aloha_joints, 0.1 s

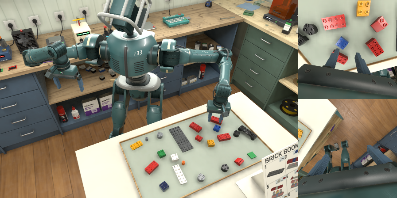R joints 98 57 -64 120 -68 115 -111, 345 -234 286, 0 0 -100, 0 -100 0, 110. L joints 108 116 -111 121 -99 89 7, 240 500 70, 0 0 -100, 1 -100 0, 46. Torso joints 381. Base. Camera 1065 306 958, -71 -15 -68, -18 98 -2
[1.881, 2.022, -1.941, 2.115, -1.728, 1.562, 0.129, 0.42, 1.710, 0.991, -1.122, 2.097, -1.194, 2.008, -1.934, 1.00, 0.381, 0.000, 0.000, 0.000]

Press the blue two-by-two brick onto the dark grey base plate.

[1.882, 1.997, -1.946, 2.066, -1.726, 1.551, -0.165, 0.42, 1.712, 0.989, -1.121, 2.093, -1.192, 2.011, -1.933, 1.00, 0.380, 0.000, 0.000, 0.000]
